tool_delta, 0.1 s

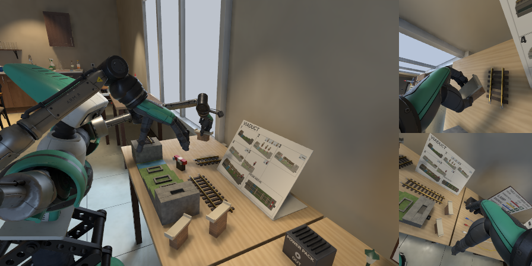R -96 238 540, 0 100 0, 95 0 30, 96, tips 15 -12 123, 21 106 124, 4 106 125, -13 107 122, -28 104 102. L 32 417 1136, -26 96 9, -48 -4 -87, 27, tips 15 -25 124, 24 -67 125, 6 -67 125, -10 -43 56, -22 -42 51. Base. Camera 594, 1 35 94, 100 -2 0

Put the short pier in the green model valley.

R501501500 L500499500500500500485t501484495i499509498m500508497r500500500l501501501 B495451527
